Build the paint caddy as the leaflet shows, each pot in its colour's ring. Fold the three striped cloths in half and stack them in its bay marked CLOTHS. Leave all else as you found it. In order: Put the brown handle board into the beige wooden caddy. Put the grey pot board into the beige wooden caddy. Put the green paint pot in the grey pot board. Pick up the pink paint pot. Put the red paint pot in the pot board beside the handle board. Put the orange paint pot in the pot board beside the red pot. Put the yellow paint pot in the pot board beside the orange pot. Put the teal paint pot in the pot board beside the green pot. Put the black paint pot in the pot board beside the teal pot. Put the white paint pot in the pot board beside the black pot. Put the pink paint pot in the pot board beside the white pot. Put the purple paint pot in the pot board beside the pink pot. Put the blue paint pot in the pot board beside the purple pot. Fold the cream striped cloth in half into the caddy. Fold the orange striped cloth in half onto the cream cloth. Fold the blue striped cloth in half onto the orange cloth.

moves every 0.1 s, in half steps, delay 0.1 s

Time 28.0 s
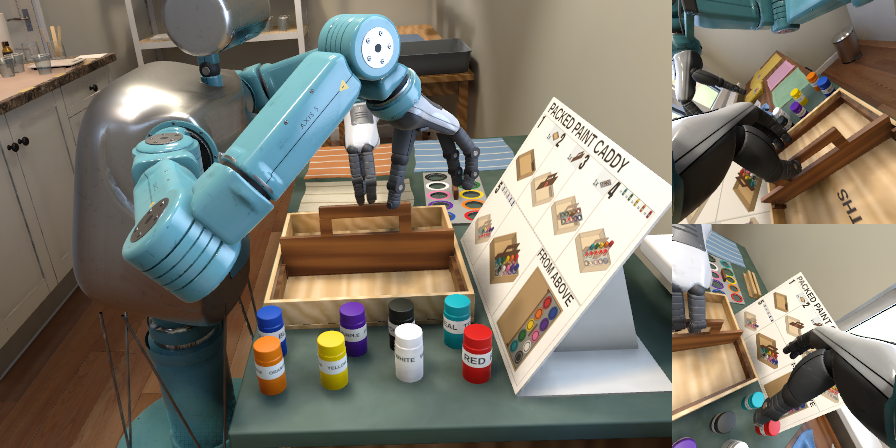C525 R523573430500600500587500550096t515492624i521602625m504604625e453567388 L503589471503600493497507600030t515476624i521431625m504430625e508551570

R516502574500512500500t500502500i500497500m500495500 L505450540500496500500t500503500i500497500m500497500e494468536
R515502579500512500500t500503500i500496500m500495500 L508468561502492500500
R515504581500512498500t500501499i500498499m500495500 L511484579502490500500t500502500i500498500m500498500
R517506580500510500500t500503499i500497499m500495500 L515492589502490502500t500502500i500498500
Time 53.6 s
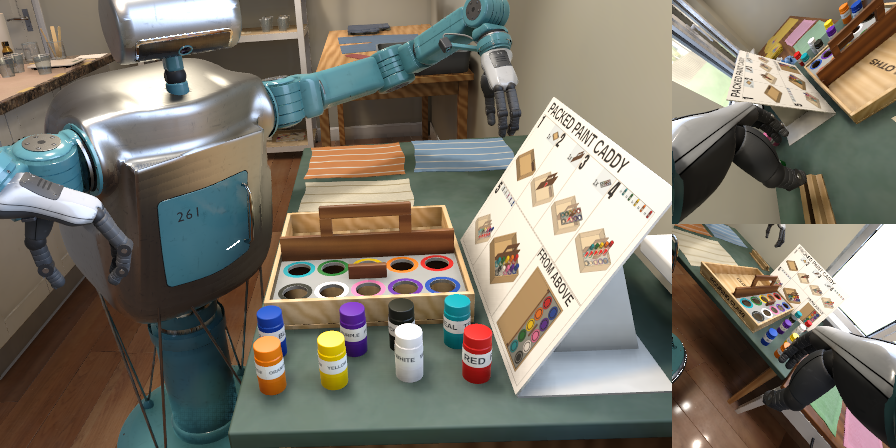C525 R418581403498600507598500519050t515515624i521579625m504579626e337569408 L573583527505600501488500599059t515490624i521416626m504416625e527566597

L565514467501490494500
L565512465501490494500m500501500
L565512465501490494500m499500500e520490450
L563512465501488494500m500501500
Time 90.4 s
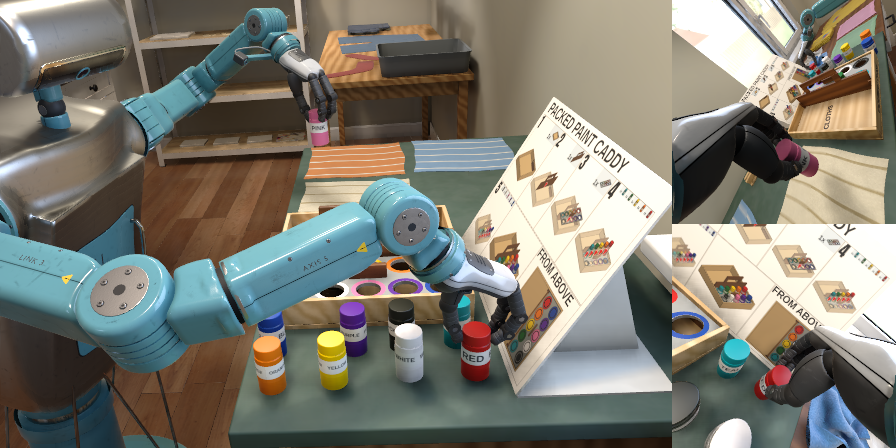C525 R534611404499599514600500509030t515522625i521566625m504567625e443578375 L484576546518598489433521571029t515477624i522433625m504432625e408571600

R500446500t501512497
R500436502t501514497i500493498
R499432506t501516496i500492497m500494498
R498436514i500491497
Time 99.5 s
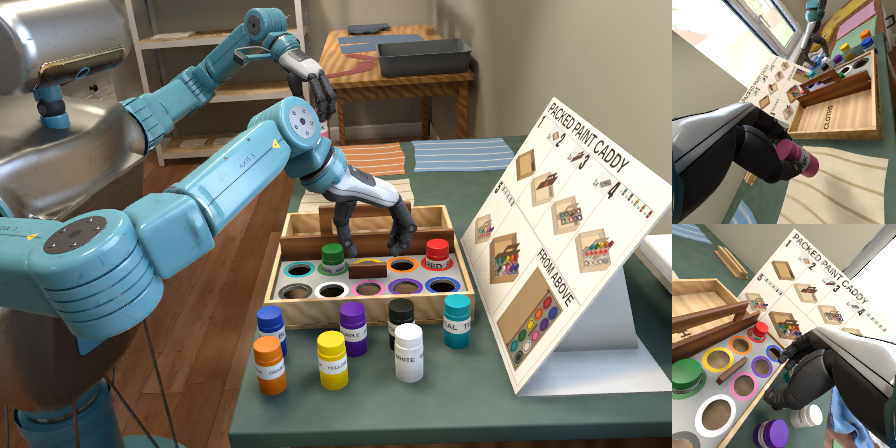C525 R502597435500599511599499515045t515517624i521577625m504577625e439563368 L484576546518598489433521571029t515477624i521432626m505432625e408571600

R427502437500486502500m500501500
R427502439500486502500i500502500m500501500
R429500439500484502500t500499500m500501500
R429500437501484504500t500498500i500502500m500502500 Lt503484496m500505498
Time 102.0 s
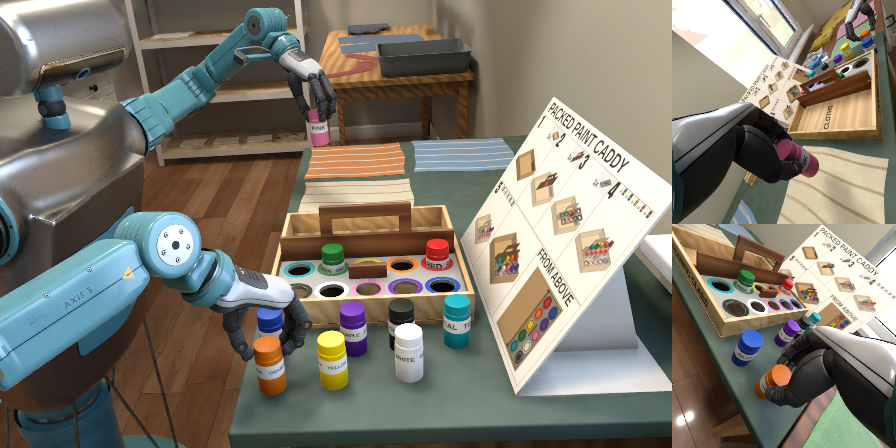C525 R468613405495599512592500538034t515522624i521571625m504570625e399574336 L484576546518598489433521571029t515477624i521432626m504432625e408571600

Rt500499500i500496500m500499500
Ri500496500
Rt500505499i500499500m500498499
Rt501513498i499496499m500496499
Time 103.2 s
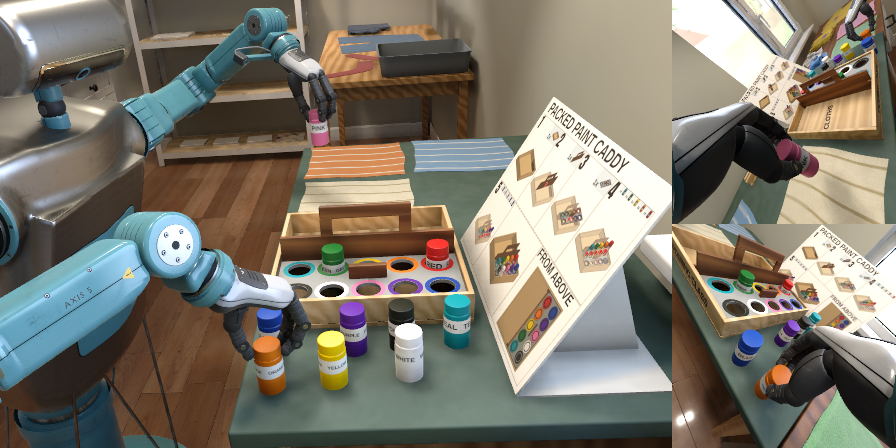C525 R468613405495599512592500538029t516524624i521567625m504568625e399574336 L484576546518598489433521571029t515477624i521433626m504432625e408571600

R500482500
R500468500
R500458500
R500446500t500512498
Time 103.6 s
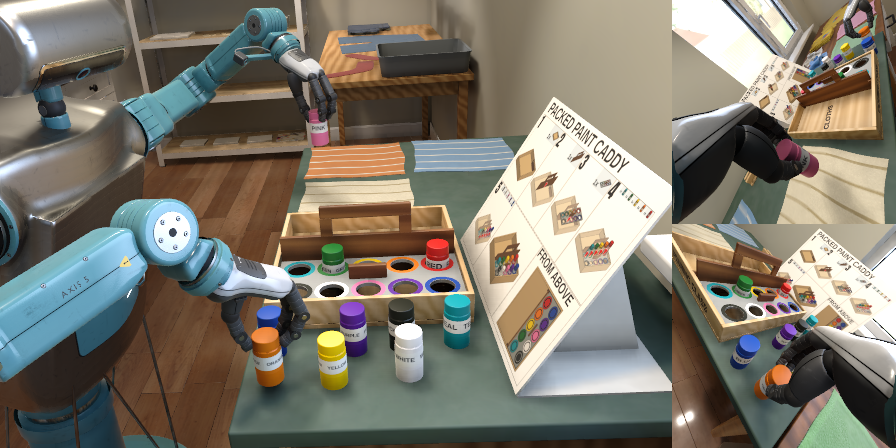C525 R468608405495599512592500538029t516524624i521567625m504568625e400573336 L484576546518598489433521571029t515477624i521433626m504432625e408571600

R500438500t500514497i499493498
R505434503t500516496i499492498m501494498e515472506
R510436512500502500500i499491498m501493498e526468512
R525454528500508500500
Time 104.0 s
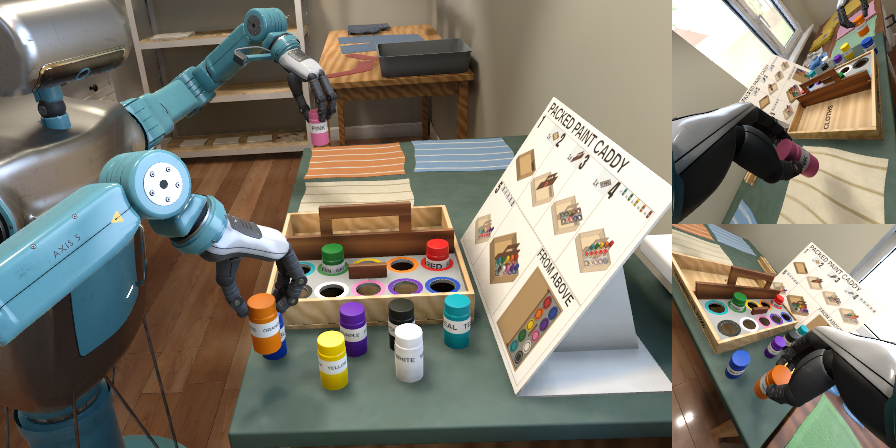C525 R468595405495599512592500538029t515524624i521567625m504568625e402568337 L484576546518598489433521571029t515477624i521433626m504432625e408571600

R540476544500510500500i500491498
R550492555500512500500 Lt500484496
R553498560500514500500
R553500562500514498500
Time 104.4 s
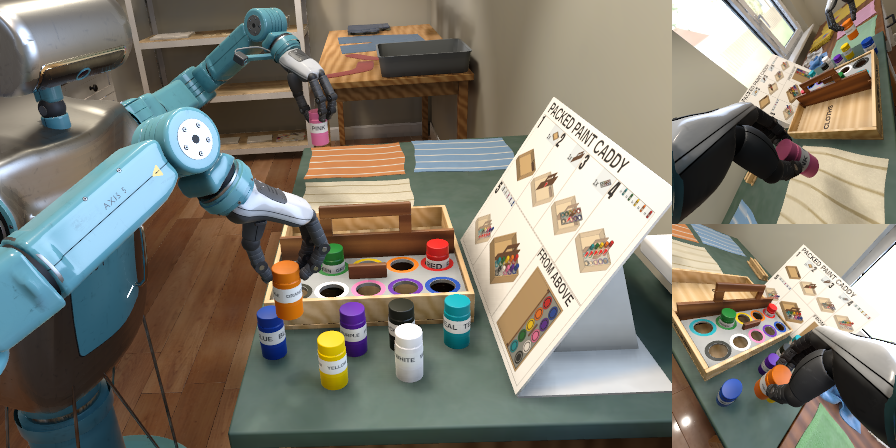C525 R476590413495599513595500532029t515524624i521567625m504568626e414564343 L484576546518598489433520571029t515477624i521433626m504432625e408571600

R555500562500514498500
R555500560500514498500
R555500560500514498500e557480562
R553500562500514498500
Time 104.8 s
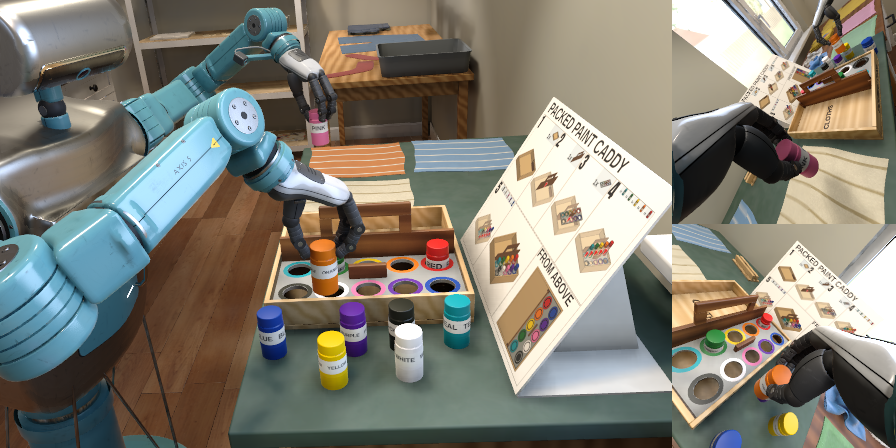C525 R487590427497599513598500522029t515524624i521567625m504568626e428562354 L484576546518598489433520571029t514477624i521433626m504432625e408571600

R553498562500514498500
R555498560500514498500
R555500560502514498500
R553500560502514498500
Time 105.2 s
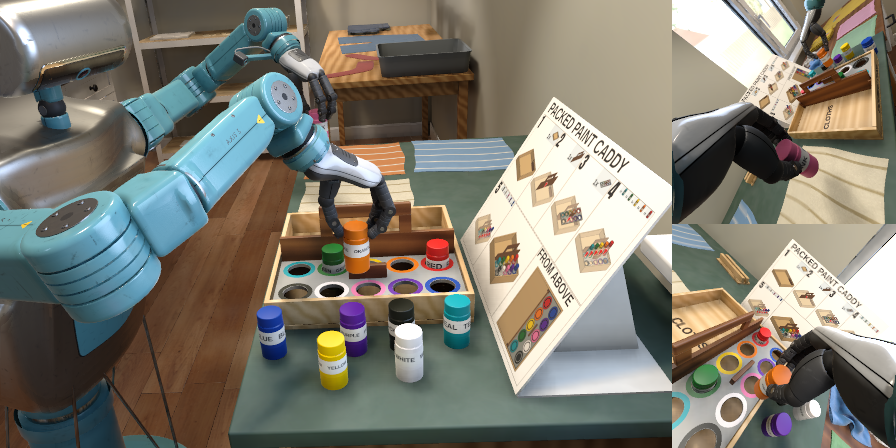C525 R500590442499599512599500510029t515524624i521567625m504568626e439559369 L484576546518598489433520571029t514477624i521433626m504432625e408571600

R553500562500514498500
R555498562500514498500
R552502558500512498500e521490580
R542512546500510498500
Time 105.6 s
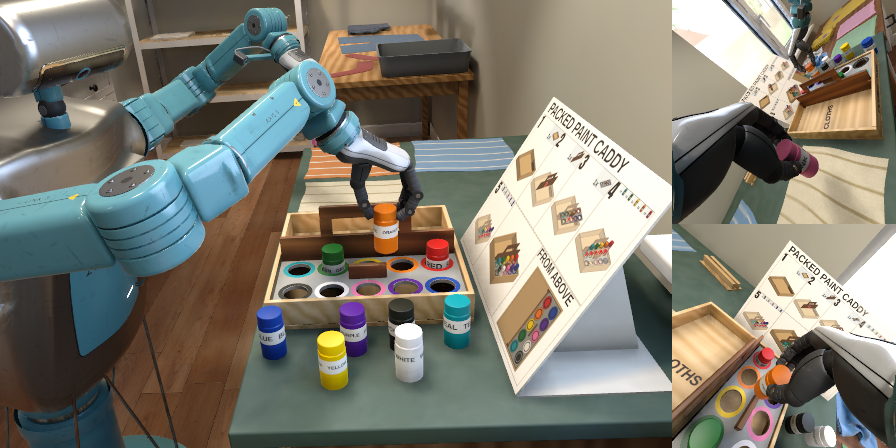C525 R510590453500599513600499501029t515524624i521567625m504568626e446558386 L484576546518598489433520571029t514477624i521433626m504432625e408571600

R528524532500508498500
R515536516
R505540505
R500532500
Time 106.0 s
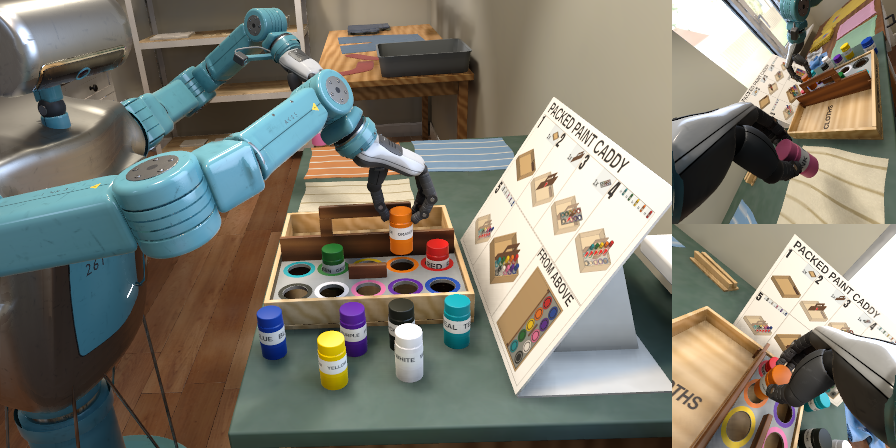C525 R517595461502599512600499496029t515524624i521567625m504568626e449559397 L484576546518598489433520571029t514477624i521433626m504432625e408571600

R500522498
R500512500 Lt502484496
hold
hold
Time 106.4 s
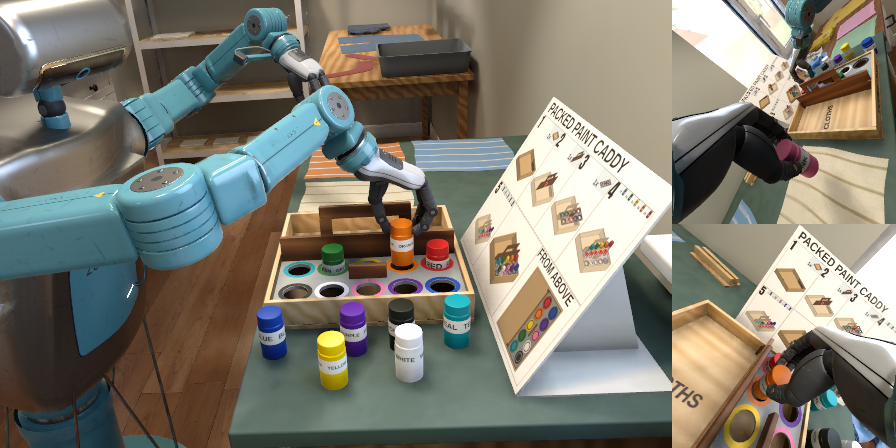C525 R517600461502599512600499496029t515524624i521567625m504568626e449562396 L484576546518598489433521571029t515477624i521433626m504432625e408571600

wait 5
Rt502516497
hold
R500500500
R500502500498500498500
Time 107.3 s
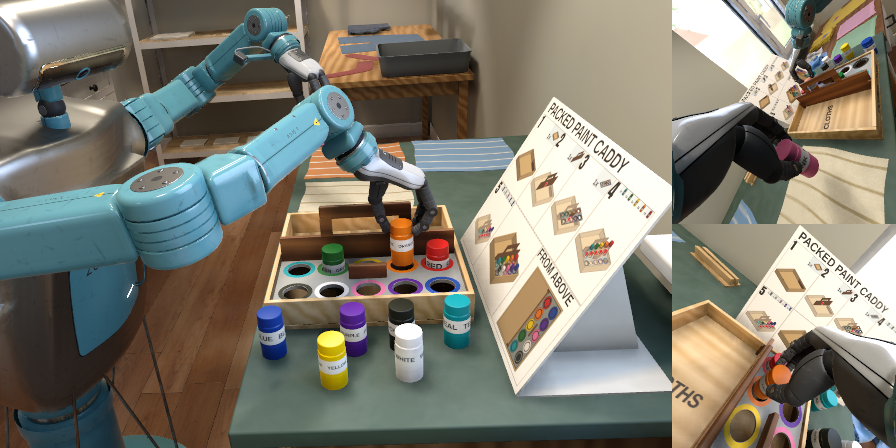C525 R517600461502599512600499496029t516524624i521567625m504568626e449562396 L484576546518598489433521571029t515477624i521433626m504432625e408571600

R500506500
R500506500
R500506500
R500508500
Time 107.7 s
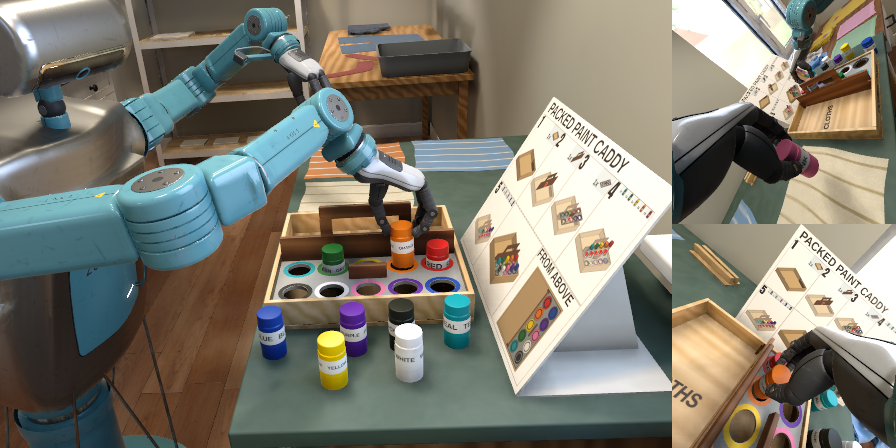C525 R517601461503599511600498496029t516524625i521567625m504568626e449562396 L484576546518598489433521571029t515477624i521433626m504432625e408571600

R498510500
R498510500
R500512500
R502512500
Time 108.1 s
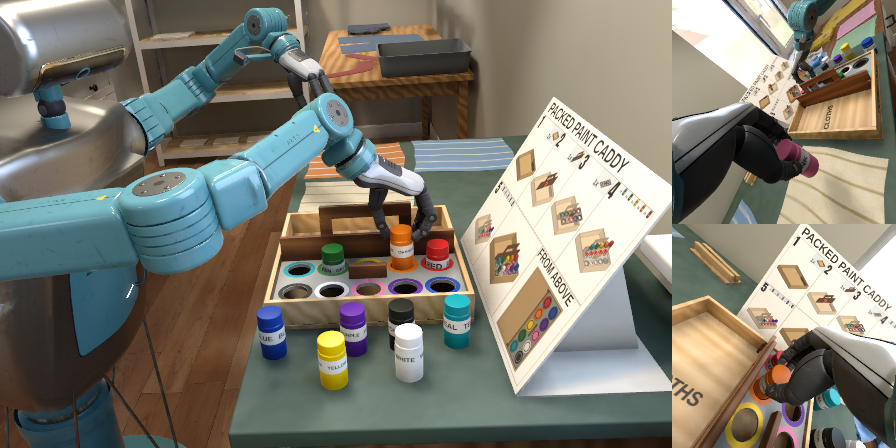C525 R517603461503599511600498496029t516524625i521567625m504568626e449563396 L484576546518598489433521571029t515477624i521433626m504432625e408571600

R500510500
R500510500
R500512500t500516496
R500512500
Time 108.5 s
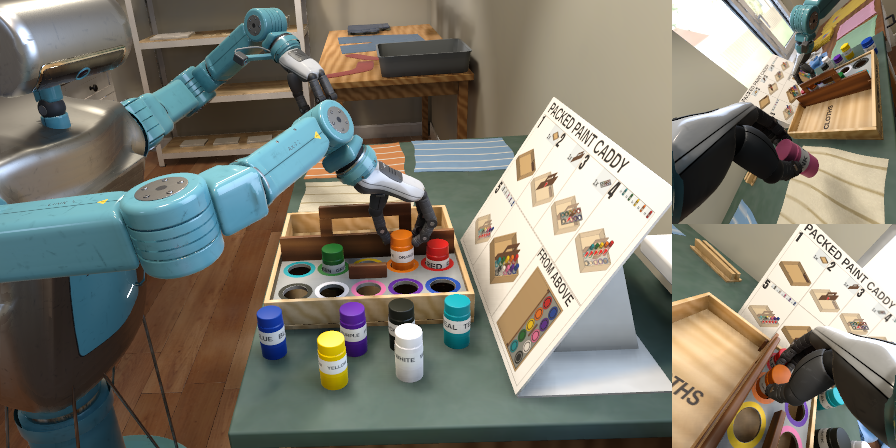C525 R517606461503599511600498496029t516524625i521567625m504568626e449565396 L484576546518598489433521571029t515477624i521433626m504432625e408571600

R500510500
R500510500
R500512500
R500510500
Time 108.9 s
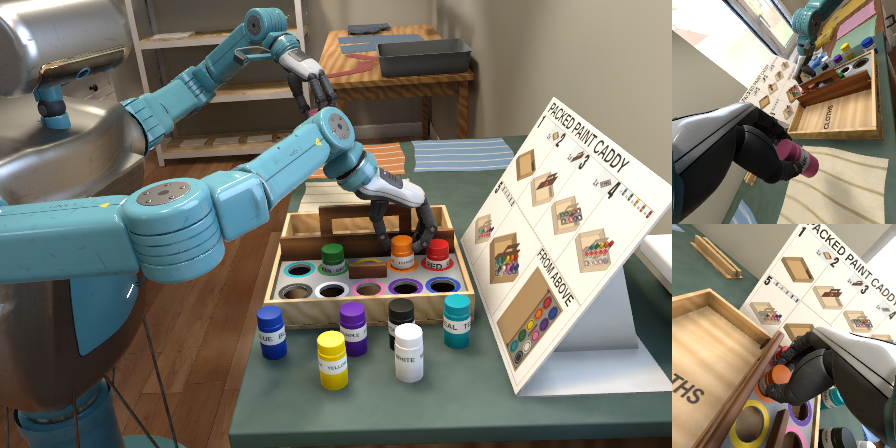C525 R517608461503599511600498496029t516524625i521567625m504568626e449566396 L484576546518598489433521571029t515477624i521433626m504432625e408571600

R500508500
R500506500
R500506500
R500506500
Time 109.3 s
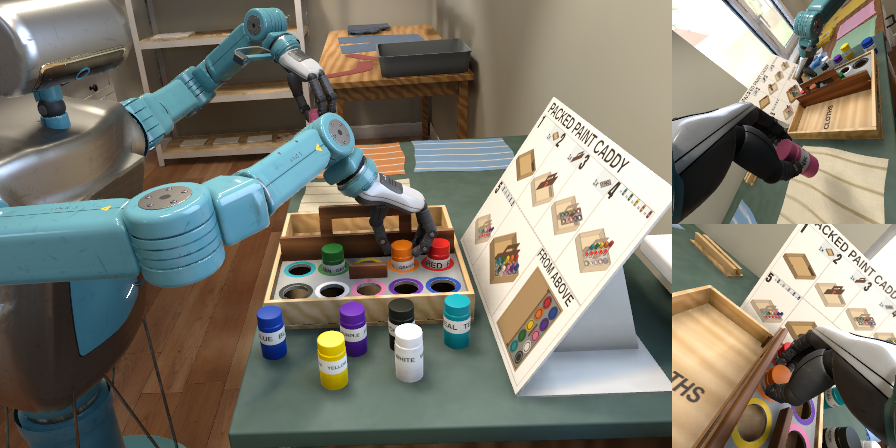C525 R517610461503599511600498496029t516524625i521567625m504568626e450567396 L484576546518598489433521571029t515477624i521433626m504432625e408571600

R500506500
R500508500
R500500500
hold
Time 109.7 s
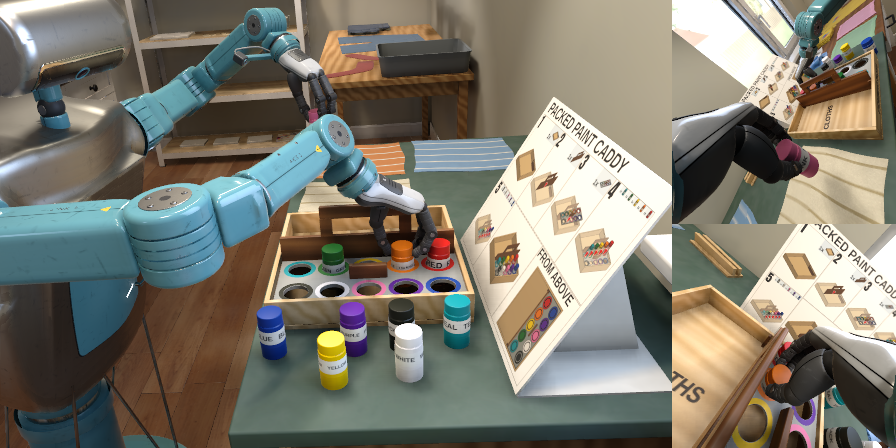C525 R517610461503599511600497496029t516524625i522567625m504568626e450567395 L484576546518598489433521571029t515477624i521433626m504432625e408571600

hold
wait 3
Rt500509498i500495499m500496499
Rt500501500i500499500m500499500
Rt500499500i500501500m500501500
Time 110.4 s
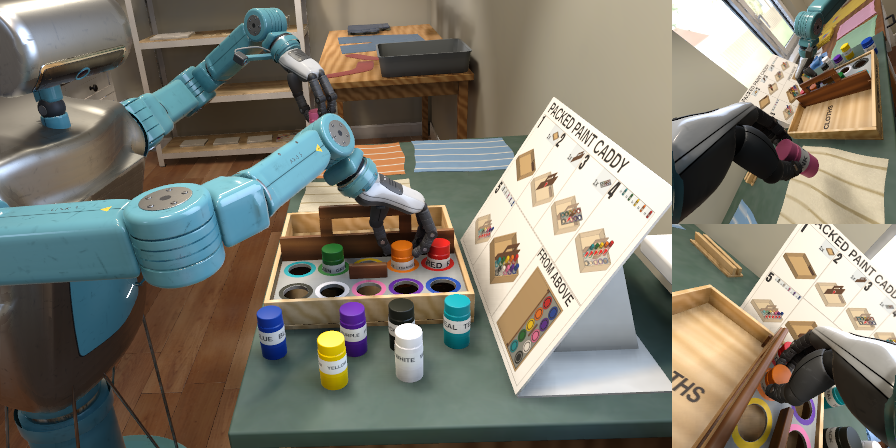C525 R517610461503599511600498496029t516524625i522567625m504568626e450567396 L484576546518598489433521571029t515477624i521433626m504432625e408571600

Rt500499500i500502500m500502500
Rt500498500i500502500m500503500
Rt500498500i500503500m500503500
Rt500497500i500503500m500505500
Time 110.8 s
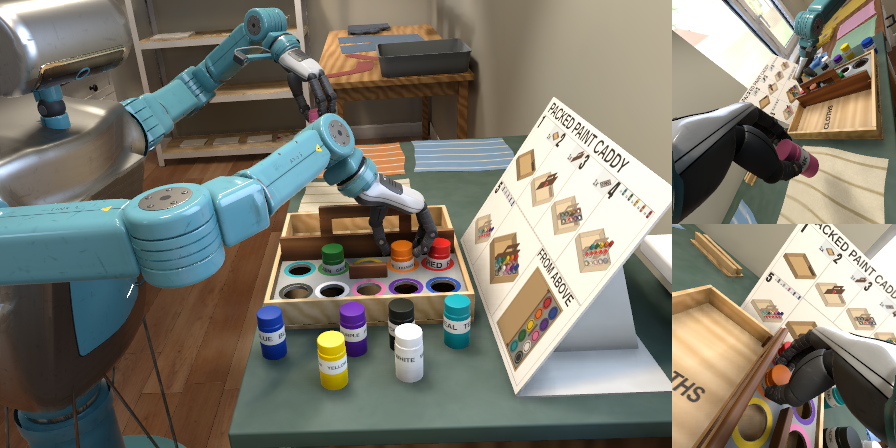C525 R517610461503599511600498496033t516522625i522569625m504569626e450567396 L484576546518598489433521571029t515477624i521433626m504432625e408571600

hold
Rm500504500
hold
hold
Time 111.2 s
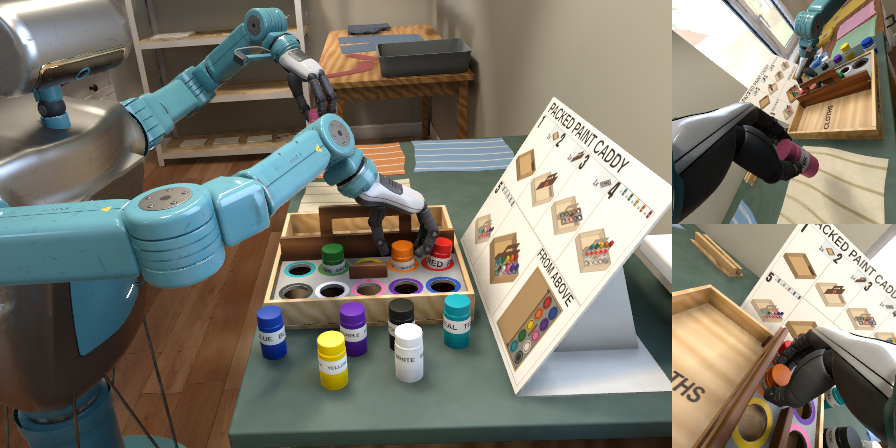C525 R517610461503599511600498496039t516519625i522573625m504574626e450567396 L484576546518598489433521571029t515477624i521433626m504432625e408571600

Rm501501500
hold
hold
Lt503484496i500512496m499505498
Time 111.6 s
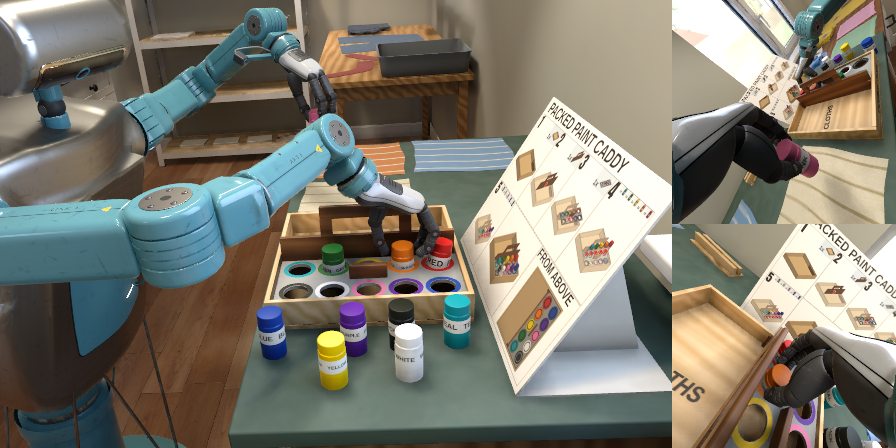C525 R517610461503599511600498496040t516519625i522573625m505575626e450567396 L484576546518598489433521571029t515477624i521433626m504432625e408571600

R500496500m500499500
R500490500
R500478500
R500468500
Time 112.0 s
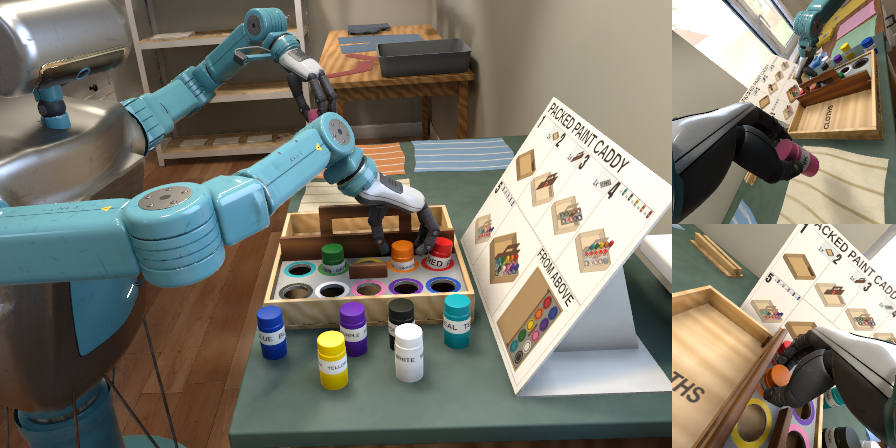C525 R517609461503599511600498496040t516519625i522573625m505574626e450567396 L484576546518598489433521571029t516477624i521433625m503433625e408571600

R500460498
R497454494t500501500m499500500
R491456483t499500500i499501500 Lt501484496i500511497m501503499
R482466464500498502500
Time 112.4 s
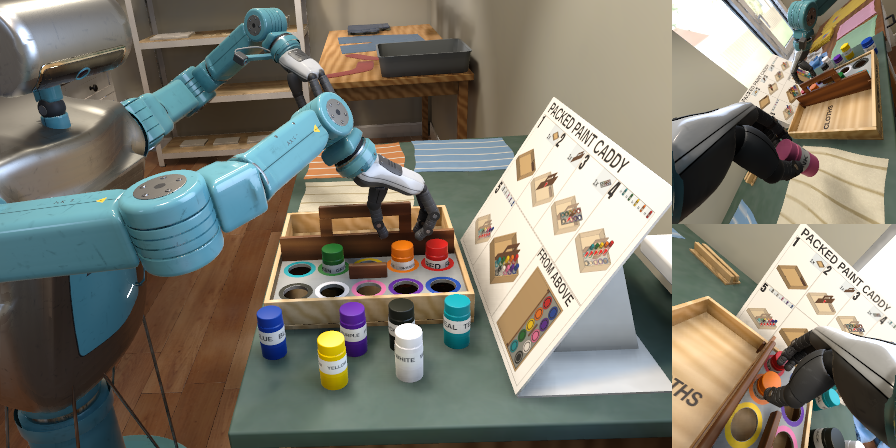C525 R517603461503599511600498496040t516519625i522573625m505574626e449563396 L484576546518598489433521571029t516477624i521433625m503433625e408571600

R472482444500496502500i499502500m500501500
R464494429500494502500i500502500e474496417
R459500422502494502500t500498500i500502500m500502500
R456500418502494502500
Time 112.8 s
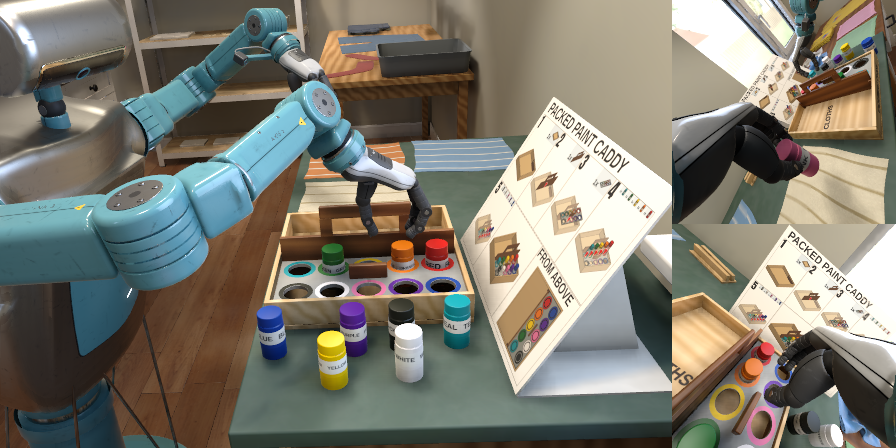C525 R511597450502599512600498498041t515519625i521574625m504575626e446561383 L484576546518598489433521571029t516477624i522433625m504433625e408571600

R458500418500494502500t500498500i500502500m500502500
R458500418500494502500
R456502418500494502500t500498500i500502500m500502500e447506424
R458500418500494502500e441504427
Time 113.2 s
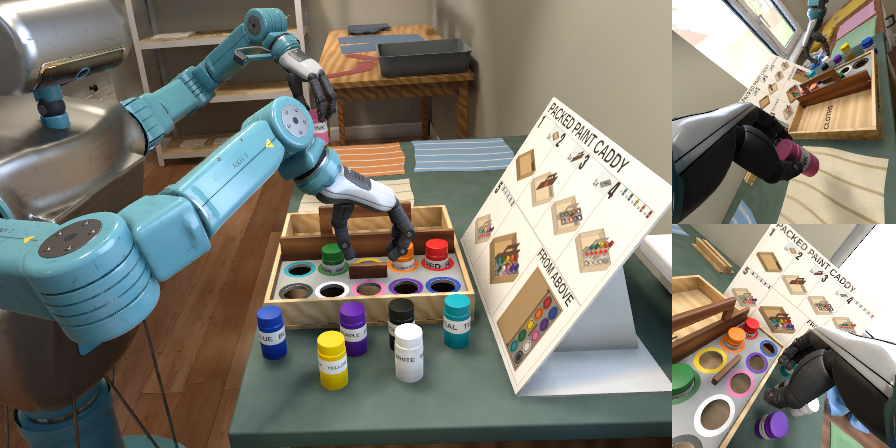C525 R503596434501599513600499502044t515517625i521576626m504577626e437564365 L484576546518598489433521571029t516477624i522433625m504433625e408571600

R458500420500494502500t500497500i500502500m500502500e441506435
R458502420502494502500e435510438
R462508427502494502500i500502500
R470520442500496502500m500501500
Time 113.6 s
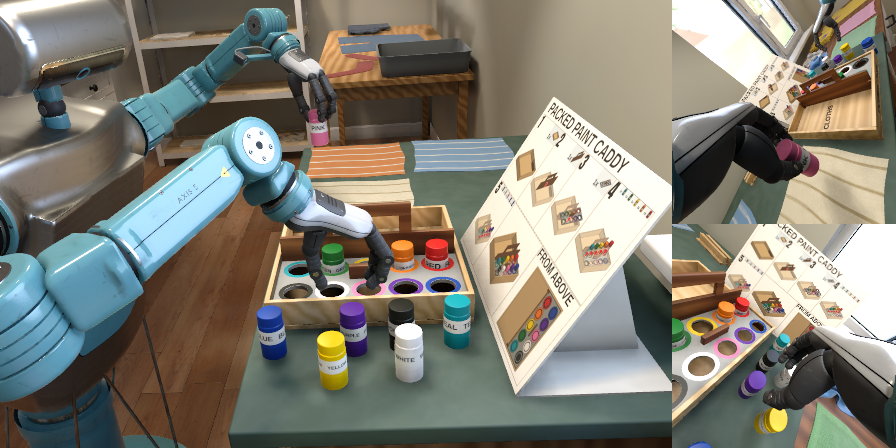C525 R494597417500599513600499507048t515515625i521578625m504579626e424565350 L484576546518598489433521571029t516477624i522433625m504433625e408571600

R479534461
R488544480500498502500
R496550490i500499500m500499500 Lt500484496
R500546498
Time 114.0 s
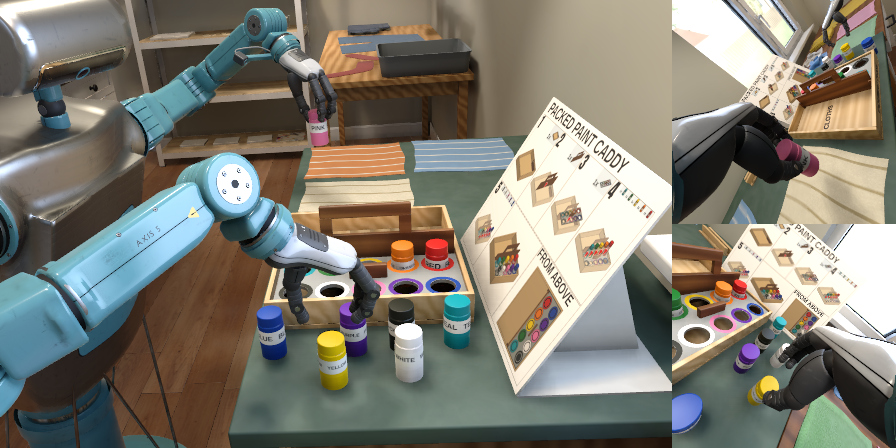C525 R488603405499599514600500509051t515514625i521579625m504580626e415569343 L484576546518598489433521571029t516477624i522433625m504433625e408571600

R500538500
R500528500
R500518500
hold
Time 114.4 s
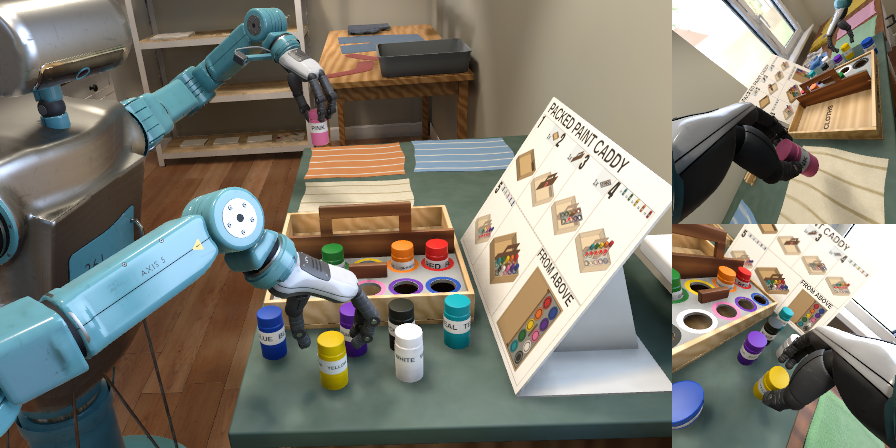C525 R488611405498599514600500510050t515514625i521579626m504579626e415573343 L484576546518598489433521571029t514477624i522433625m504432625e408571600

hold
R500500500t500503500i500498500m500497500
Rt500505500i500495500m500494500
Ri500495500
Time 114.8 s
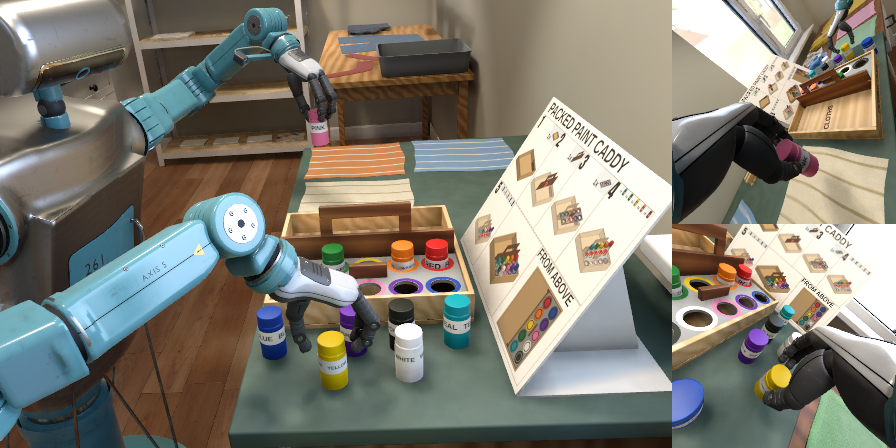C525 R488612405498599514600500510047t515515625i521578626m504577626e415573343 L484576546518598489433521571029t514477624i522433625m504432625e408571600

Rt500505500i500495500m500494500 Lt502484496m500504499
Rt500505500i500494500m500494500
Rt500505500i500495500m500494500
Rt500505500i500494500m500494500
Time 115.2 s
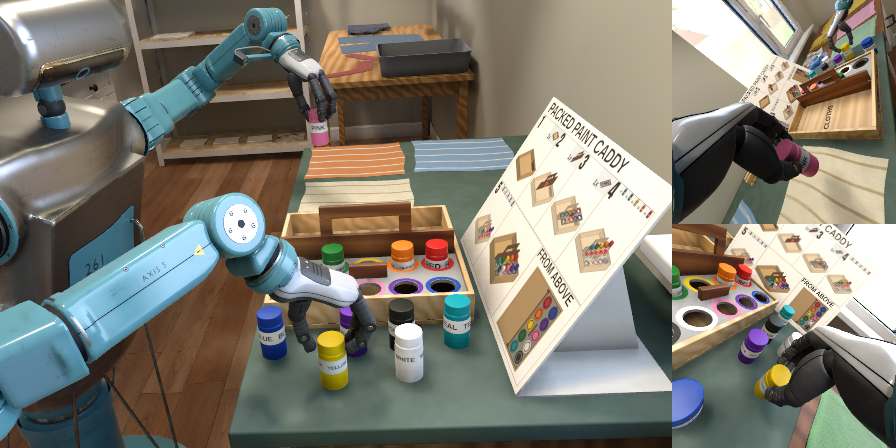C525 R488613405498599514600500510036t515520625i521572626m504570626e415573343 L484576546518598489433521571029t515477624i522433625m504432625e408571600

Rt500501500i500494500m500499500
Rt500504499i500498499m500498499
Rt501511497i500496498m500497498
Rt501517496i500493498m500495498
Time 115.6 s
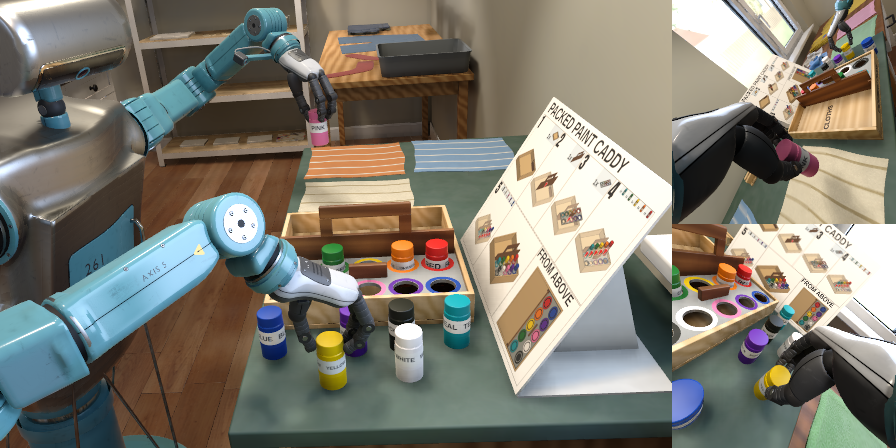C525 R488612405498599514600500510032t515521625i521567626m504568626e415573343 L484576546518598489433521571029t515477624i522433625m504432625e408571600

Rt501518496i500490498m501494498 Lt503484496i498511497
Rt501516496
hold
Ri499490497m500493498
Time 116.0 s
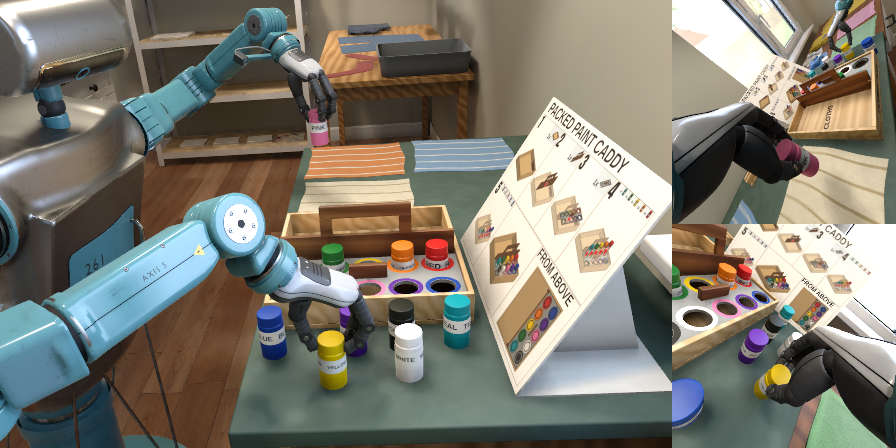C525 R488613405498599514600500510029t515524624i522568626m504568625e415573343 L484576546518598489433521571029t516477624i521433625m504432625e408571600

hold
hold
R500492500t501514497i499492498m500494498
R500482500t501511498i499494499m500495499
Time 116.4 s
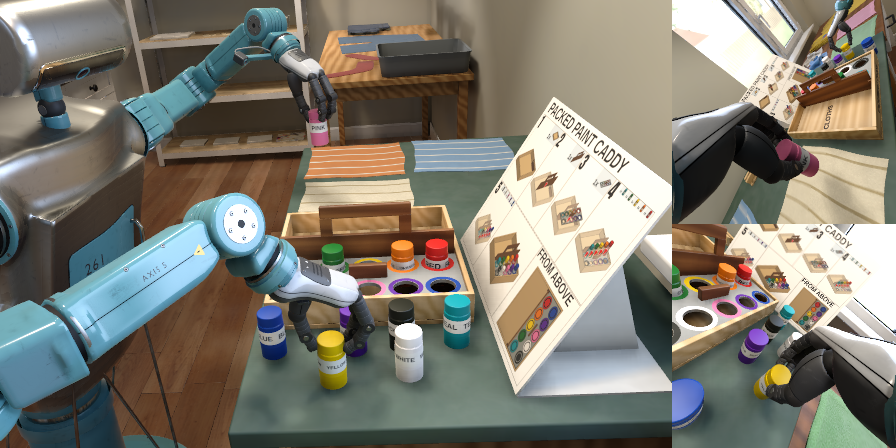C525 R488612405498599514600500510029t515524624i522567625m504567625e415573343 L484576546518598489433521571029t516477624i521433625m504432625e408571600

R500468500
R500458500
R500446500t500512497i500492498m501495498e505470503
R500436502t501514497i500491498
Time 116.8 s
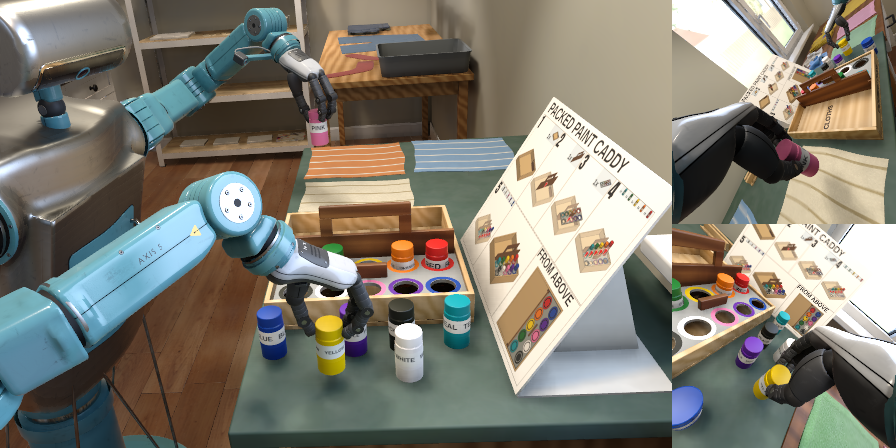C525 R488605405498599514600500510030t516523624i521568626m504567626e415571343 L484576546518598489433521571029t516477624i521433625m504432625e408571600

R501432506t501516496i499490497m501494497 Lt501484496i500511497
R505436515i499490497
R511456539500504500500
R516478560500506498500m500494498
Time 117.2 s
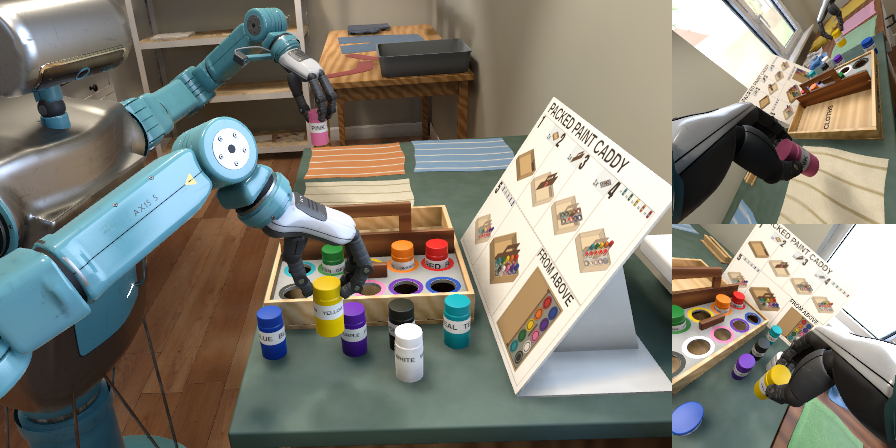C525 R489592408498599514600500509029t516523624i521567625m504567625e417565345 L484576546518598489433521571029t516477624i521433625m504432625e408571600

R520492574498506498500
R521498578e553482550
R521500580500504498500e549482553
R521500580502506498500
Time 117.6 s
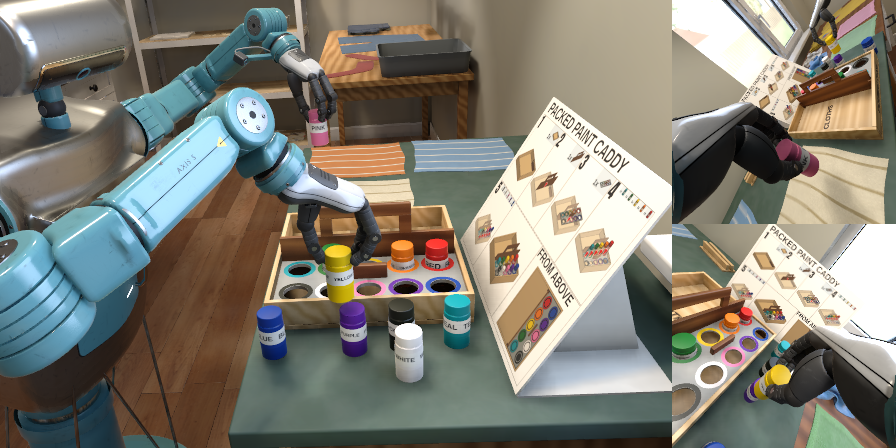C525 R493590421499599513600500506029t516523624i521567625m504567625e428561354 L484576546518598489433520571029t516477624i521433625m504432625e408571600

R521498580500506498500
R521500580500506498500
R521500580500506498500 Lt500484496
R521500580500506500500
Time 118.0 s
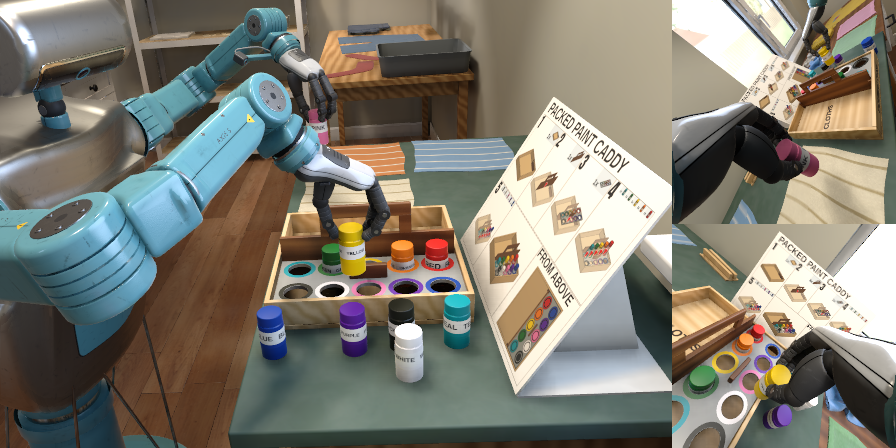C525 R498590440501599513600499501029t516523624i521567625m504567625e438559368 L484576546518598489433520571029t516477624i521433625m504432625e408571600

R521500580500506498500e533486576
R519502578500506498500e526486573
R516512562
R511524543502502498500
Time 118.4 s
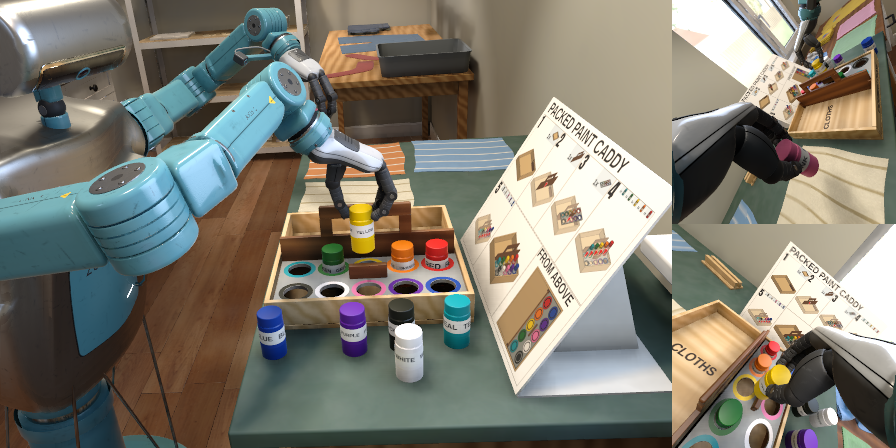C525 R502591457502599513600498497029t516523624i521567625m504567625e445556384 L484576546518598489433520571029t515477624i521433625m504432625e408571600

R505534519
R501538506
R500534500
R500524500
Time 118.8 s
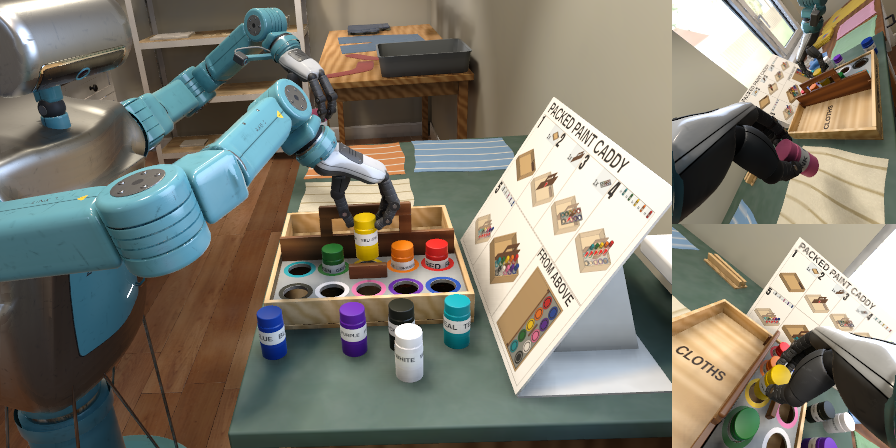C525 R503598461503599513600498496029t516523624i521567625m504567625e447560389 L484576546518598489433521571029t514477624i521433625m504432625e408571600

R500512500
hold
hold
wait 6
R502500500500502502500
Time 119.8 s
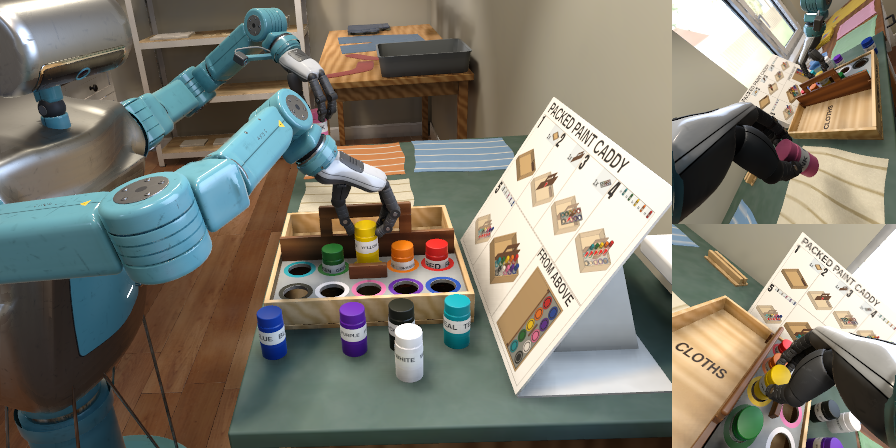C525 R503600461503599513600498496029t516523624i521567625m504567625e447561388 L484576546518598489433521571029t514477624i521433625m504432625e408571600

R502502500
R502504500
R500506500
R500506500
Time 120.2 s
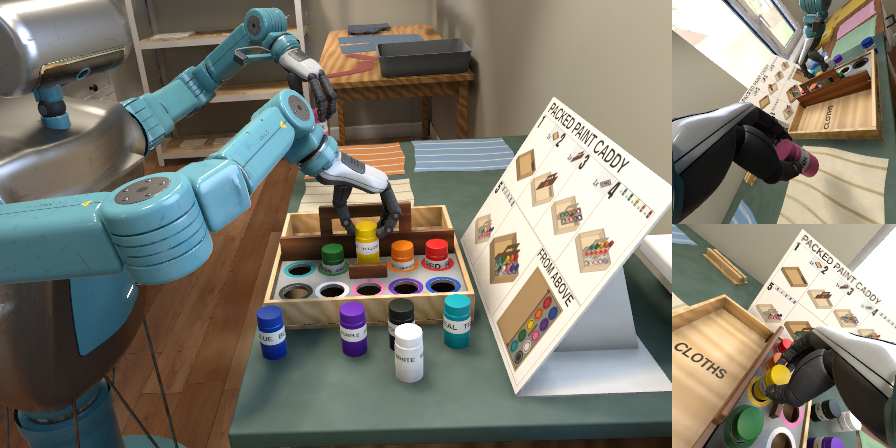C525 R503601461502599514600498495029t516523624i521567625m504567625e448562389 L484576546518598489433521571029t514477624i521433625m504432625e408571600

R500508500
R500510500
R500512500 Lt502484496
R500512500
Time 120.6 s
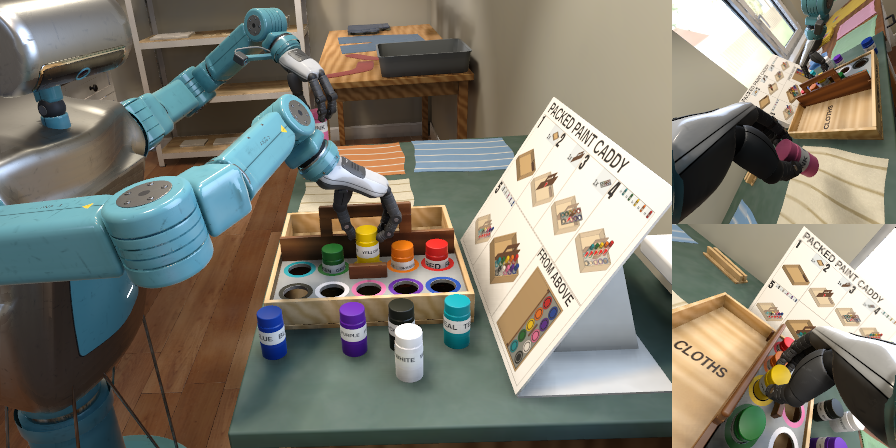C525 R503602461502599514600498495029t516523624i521567625m504567625e448563389 L484576546518598489433521571029t514477624i521433625m504432625e408571600

R500510498
R500510498
R500510500
R500510500t500516496
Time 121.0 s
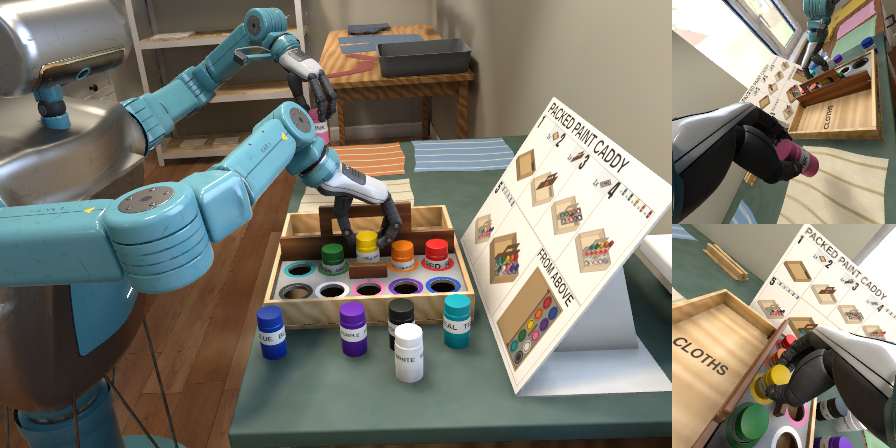C525 R503605461502599514600498495029t516523624i521567625m504567625e448564388 L484576546518598489433521571029t515477624i521433625m504432625e408571600

R498510500
R498512500e500498500
R500512500
R500510500
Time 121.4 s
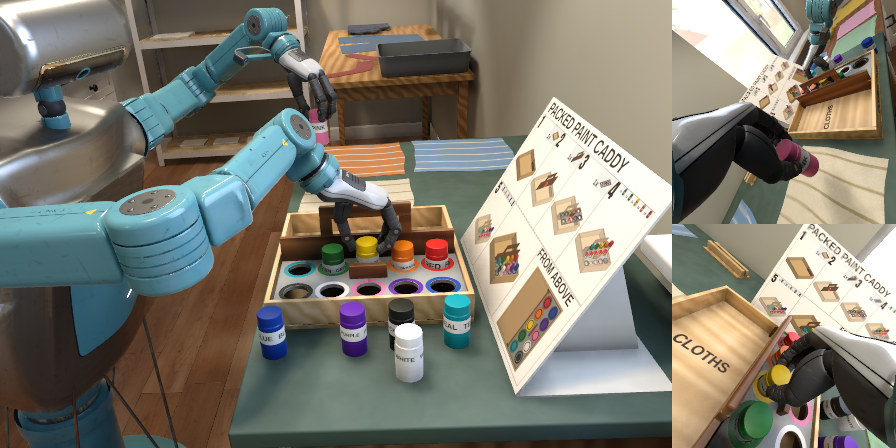C525 R503608461502599513600498495029t515524624i521567625m504567625e448565388 L484576546518598489433521571029t515477624i521433625m504432625e408571600

R500510500
R500510500
R500508500
R500506500
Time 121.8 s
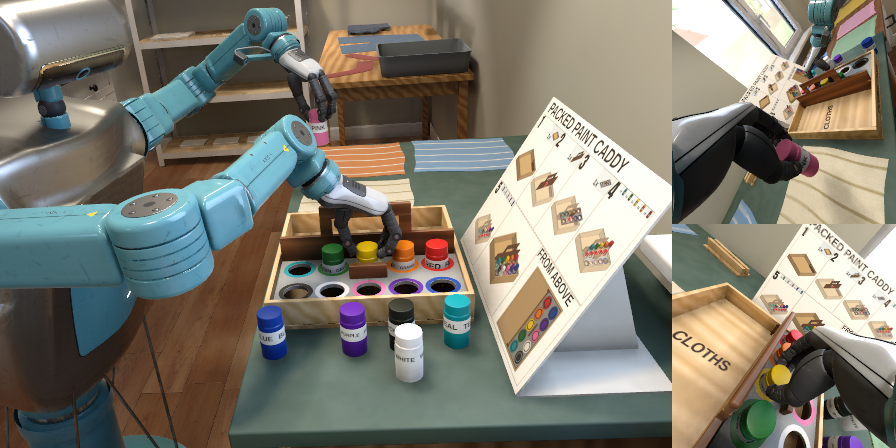C525 R503610461502599514600498495029t515524624i521567625m504567625e448566388 L484576546518598489433521571029t515477624i521433625m504432625e408571600

R500506500
R500506500
R500500500
hold
